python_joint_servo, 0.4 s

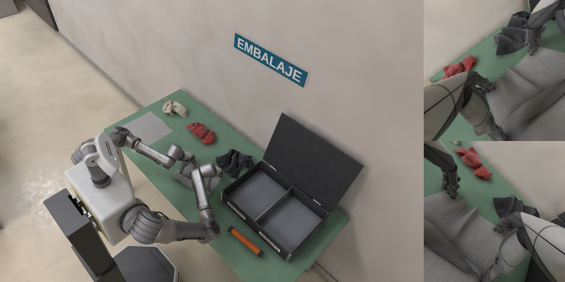R joints 38 19 -52 90 21 -75 45, 647 -29 24, -12 -4 -99, 95 29 -13, 101, tips 9 -7 134, 25 108 135, 6 113 135, -12 109 132. L joints 42 42 -70 107 24 -78 85, 600 150 24, -13 -2 -99, -98 -14 13, 99, tips 9 6 134, 25 -108 135, 7 -112 135, -12 -109 132. Torso joints 791. Base. Camera -128 -791 1603, 47 47 -75, 73 -69 2
right.servo_j([0.671, 0.336, -0.913, 1.578, 0.373, -1.307, 0.781])
right.gripper.move(0.101)
right.move_thumb(0.009, -0.007, 0.134)
right.move_index(0.025, 0.108, 0.135)
right.move_middle(0.006, 0.113, 0.135)
right.move_ring(-0.012, 0.109, 0.132)
left.servo_j([0.734, 0.726, -1.219, 1.873, 0.411, -1.364, 1.480])
left.gripper.move(0.099)
left.move_thumb(0.009, 0.006, 0.134)
left.move_index(0.025, -0.108, 0.135)
left.move_middle(0.007, -0.112, 0.135)
left.move_ring(-0.012, -0.109, 0.132)
torso.move(0.791)
base.move(0.000, 0.000, 0.000)

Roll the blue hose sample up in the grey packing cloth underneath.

right.servo_j([0.697, 0.339, -0.894, 1.597, 0.407, -1.351, 0.774])
right.gripper.move(0.084)
right.move_thumb(0.011, 0.002, 0.134)
right.move_index(0.025, 0.098, 0.135)
right.move_middle(0.006, 0.103, 0.135)
right.move_ring(-0.011, 0.100, 0.131)
left.servo_j([0.756, 0.738, -1.195, 1.902, 0.451, -1.395, 1.467])
left.gripper.move(0.083)
left.move_thumb(0.011, -0.003, 0.134)
left.move_index(0.025, -0.098, 0.135)
left.move_middle(0.006, -0.100, 0.135)
left.move_ring(-0.012, -0.100, 0.132)
